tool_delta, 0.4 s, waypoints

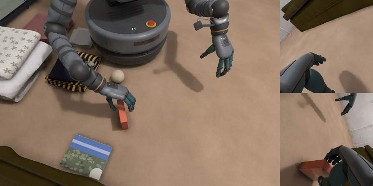R -59 553 244, 13 91 -40, 98 -5 20, 48, tips 15 16 124, 21 78 125, 4 79 125, -12 79 122, -28 81 110. L 333 494 427, 0 100 0, -45 0 89, 96, tips 15 12 123, 21 -106 124, 4 -106 125, -13 -107 122, -28 -104 102. Camera 650, 3 87 49, 100 -3 0

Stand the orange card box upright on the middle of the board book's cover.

R500499516505490487501t500500500i500500500m500501500r500501500 L500500500500500500500
